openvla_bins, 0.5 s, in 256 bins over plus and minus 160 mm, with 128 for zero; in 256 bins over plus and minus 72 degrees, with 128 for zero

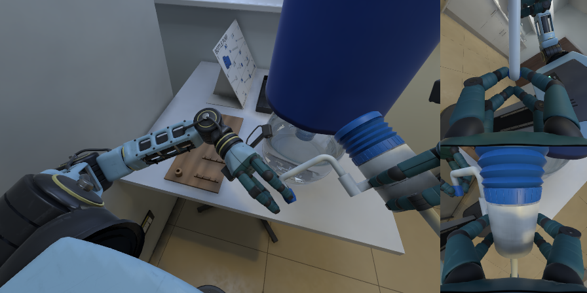R 276 53 296, -10 46 88, 92 -30 26, 63, tips 18 -40 130, 19 39 131, -19 39 131, -19 -39 131. L 110 98 368, 60 66 -46, -42 -22 -88, 13, tips 18 16 130, 19 -14 130, -19 -5 130, -19 5 130. Base. Head 35 48. Camera 1311, 0 -67 -74

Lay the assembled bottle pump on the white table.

128 128 128 128 128 128 110 128 128 128 128 128 128 128 128 128 128 128 128 131 121 117 94 53 164 0 128 128 128 128 128 128 128 128 128 128 128 128 128 128 128 128 128
